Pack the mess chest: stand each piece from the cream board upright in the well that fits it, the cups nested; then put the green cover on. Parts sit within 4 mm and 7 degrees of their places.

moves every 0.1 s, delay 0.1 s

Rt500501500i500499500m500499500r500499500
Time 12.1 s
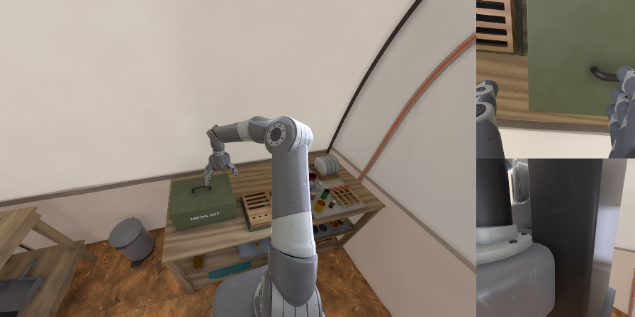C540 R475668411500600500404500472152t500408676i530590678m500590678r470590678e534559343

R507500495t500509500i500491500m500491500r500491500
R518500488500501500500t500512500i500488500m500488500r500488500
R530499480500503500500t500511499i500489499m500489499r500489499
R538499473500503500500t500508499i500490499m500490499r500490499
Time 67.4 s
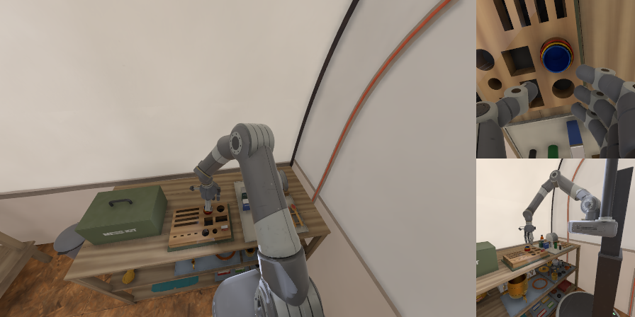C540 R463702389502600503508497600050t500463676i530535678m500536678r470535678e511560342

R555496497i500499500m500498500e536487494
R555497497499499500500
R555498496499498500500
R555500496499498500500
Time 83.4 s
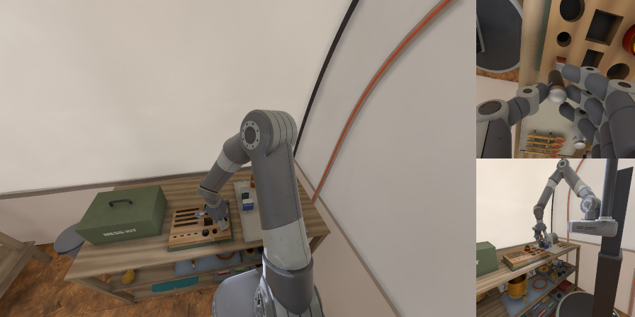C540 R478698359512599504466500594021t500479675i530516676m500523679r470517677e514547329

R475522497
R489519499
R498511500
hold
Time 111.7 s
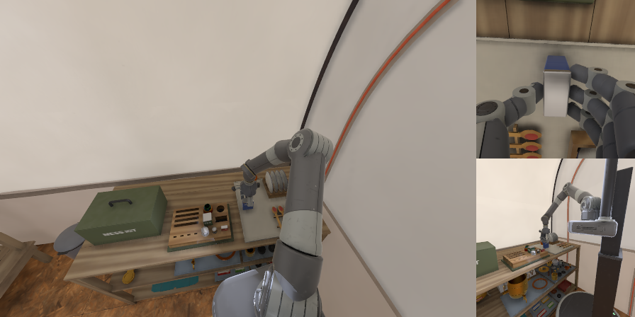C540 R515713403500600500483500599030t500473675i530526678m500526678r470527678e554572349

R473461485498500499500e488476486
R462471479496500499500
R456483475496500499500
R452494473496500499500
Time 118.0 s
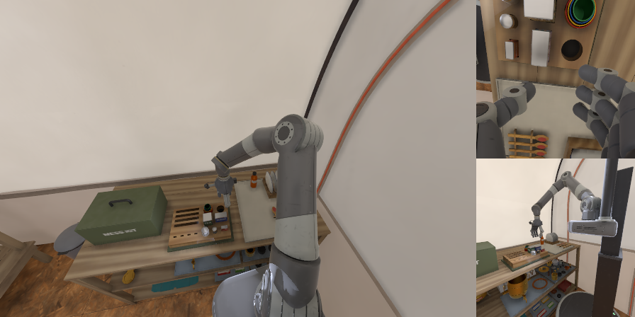C540 R483688390500600498474502597056t500460676i530539678m500539678r470538678e539556340

R530492541500492500500
R531495541500492500500
R531498541500492500500
R531500542501492500500
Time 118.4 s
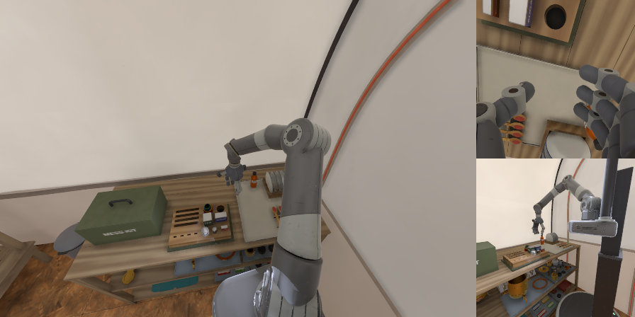C540 R496684408500600498462502593058t500459676i530539678m500540678r470539678e546561343

R531501542501491500500e512522514
R531501541501491500500e510524514
R531503541501492500500e507525514
R530504541501492500500e504527515
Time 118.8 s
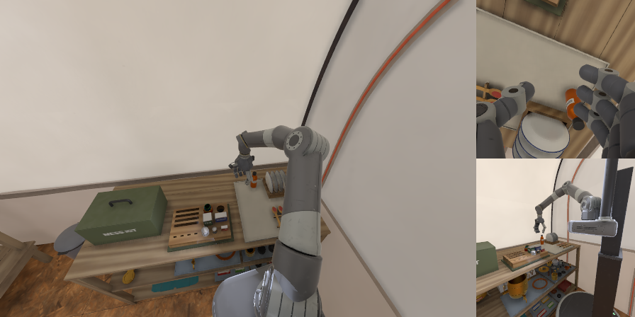C540 R510684426500600498450501587058t500459676i530539678m500540678r470539678e551571349

R530506541501491500500e501530516
R530511540501492499500e499535517
R526514536501493499500e496535515
R518516525502495500500
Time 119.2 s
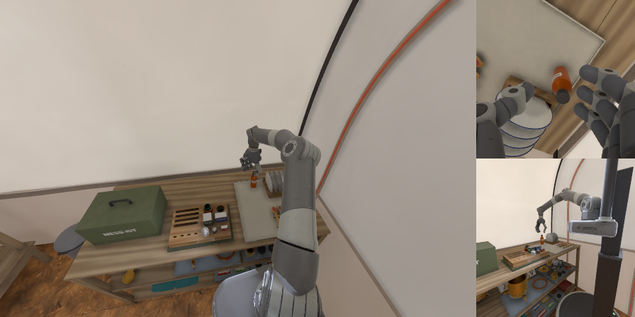C540 R523687445500600498440501580058t500459676i530539678m500540678r470539678e551585357

R510515514501497500500
R504509505
hold
hold
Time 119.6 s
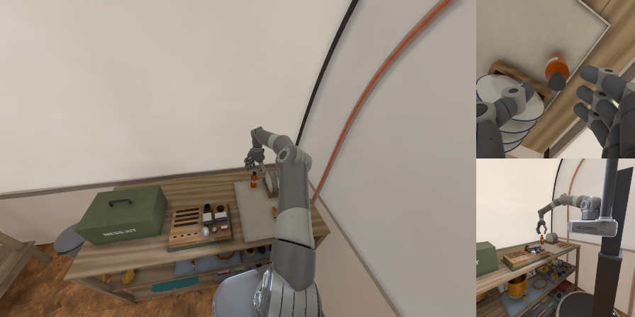C540 R529694452500600498436501577058t500459676i530539678m500540678r470539678e550595361

R499499500501500500500
hold
R499502500
R499509500
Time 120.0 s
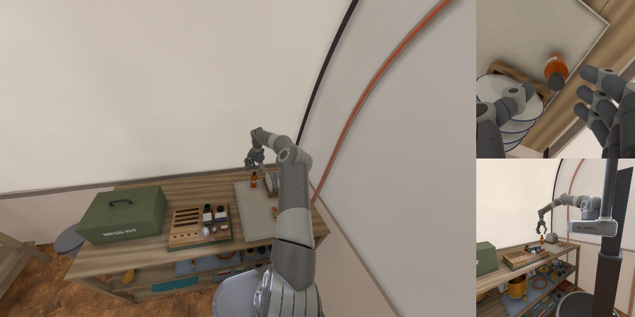C540 R528693452500600500436500577058t500459676i530539678m500540678r470539678e550594361

R499517500501500500500
R499523500
R500524499
R500524500
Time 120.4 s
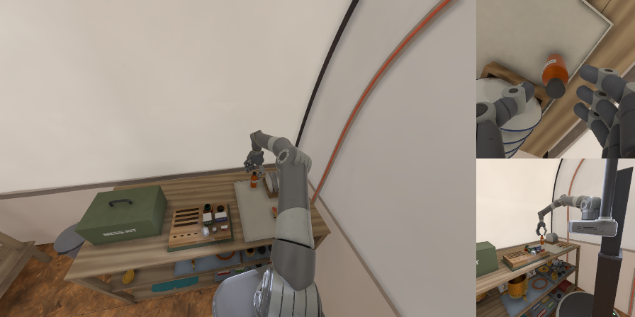C540 R528699452500600500436500577058t500459676i530539678m500540678r470539678e550597362

R500524500
R500521500
R500516500t500505500i500495500m500495500r500495500
R500509500t500512500i500488500m500488500r500488500
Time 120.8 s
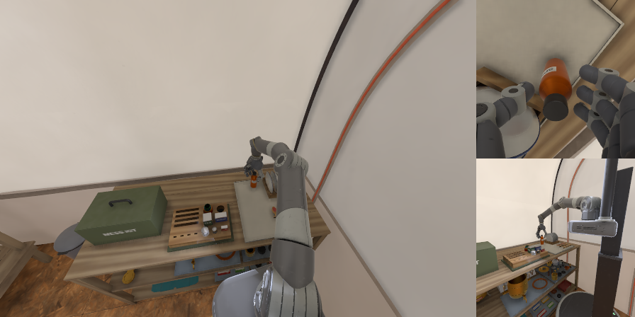C540 R528710452500600500436500577058t500459676i530539678m500540678r470539678e550603363

R500504500t500504500i500498500m500498500r500498500
Rt500503500i500498500m500498500r500498500
Rt500502500i500499500m500499500r500499500
Rt500506498i500496499m500495499r500496499
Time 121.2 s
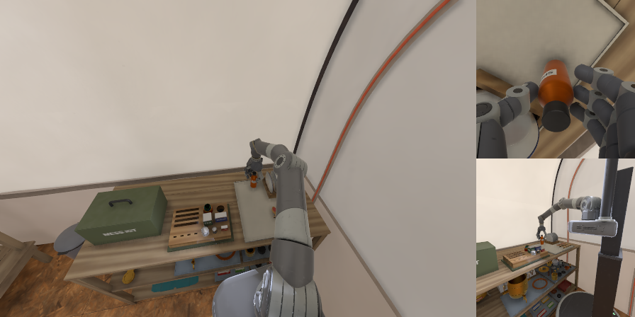C540 R528713452500600500436499577046t500465676i530534678m500534678r470533678e549605364

Rt500509498i500494499m500494499r500494499
Rt500510497i500495499m500493499r500495499
hold
R500497500t500509498i500497499m500491498r500497499
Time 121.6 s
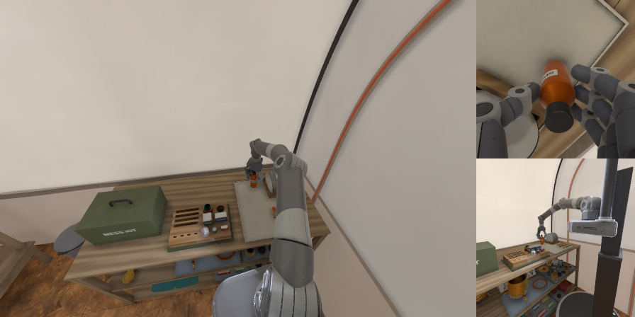C540 R528713452500600500436499577043t500468675i530528677m500534678r470528677e549605363

R500487499i500498500m500490498
R497474497i500498500r500498500
R490464489501500499500e505468491
R481462481
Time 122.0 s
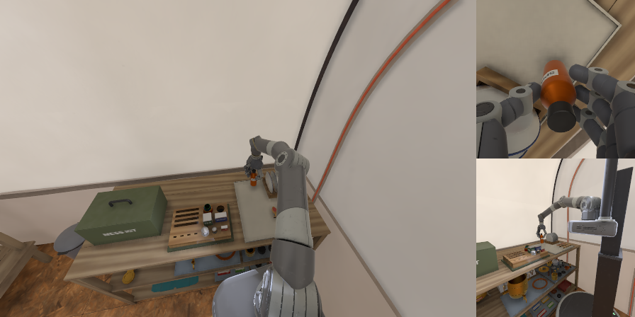C540 R527706451500600501436499577042t500469675i530526677m500535679r470525677e550600362

R474468474501500498500i500499500m500488497r500499500
R468476469501500498500
R465484466501500498500
R465489465501500498500e492473488
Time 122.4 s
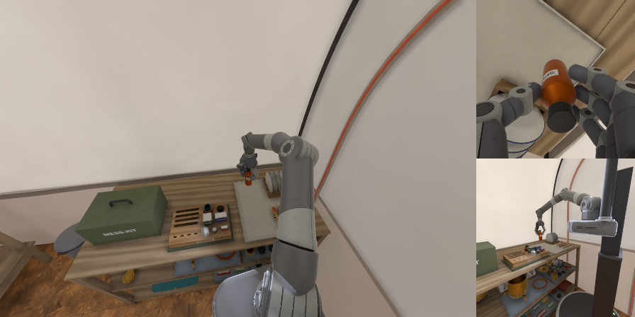C540 R515693439503600503436499577042t500469675i530525677m500535679r470525677e550583356

R465494464501500498500
R464496464501500498500
R463498464
R464499465501500498500
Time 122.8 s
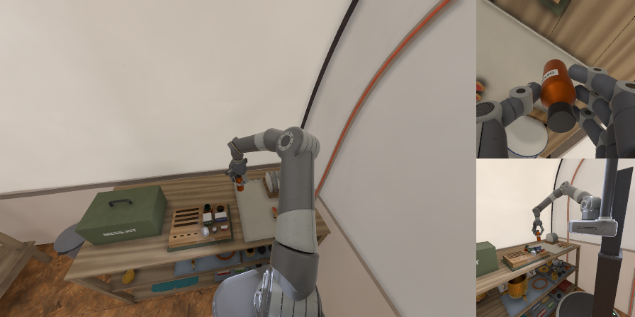C540 R500691423506600506436499577042t500469675i530525677m500535679r470525677e545571351

R465501465501500498500
R464502464501500498500e481489494
R463503464501500498500
R465505465501500498500
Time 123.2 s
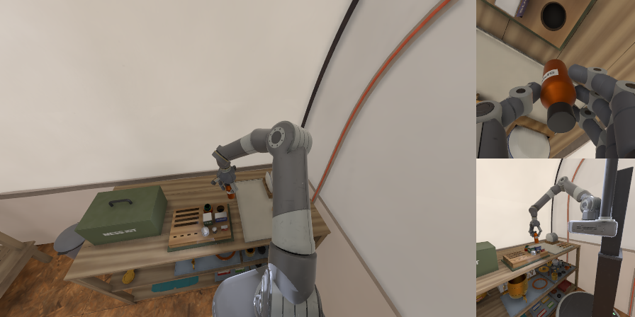C540 R486691409509599508436499577042t500469675i530525677m500535679r470525677e536564347

R466509466501499499500
R469513469501499499500
R479515479501500499500
R489514490
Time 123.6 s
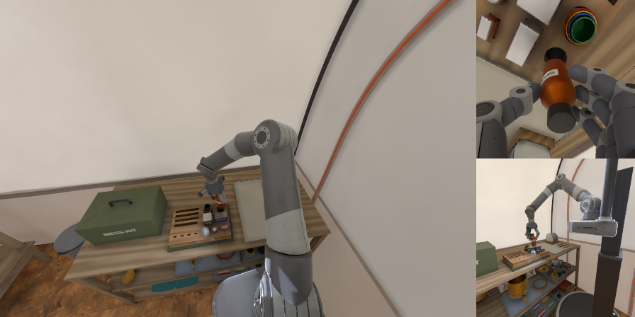C540 R471696395511599510435499576042t500469675i530525677m500535679r470525677e525562346

R497509496
R499503498
hold
hold
